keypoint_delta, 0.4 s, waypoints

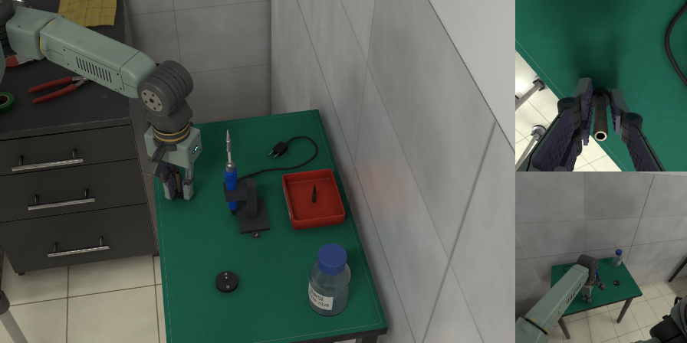R -161 986 847, 0 100 0, 91 0 -41, 19. Camera 1020, -1 74 67, 100 2 0

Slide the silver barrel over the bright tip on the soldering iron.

R533348483506501484493501519
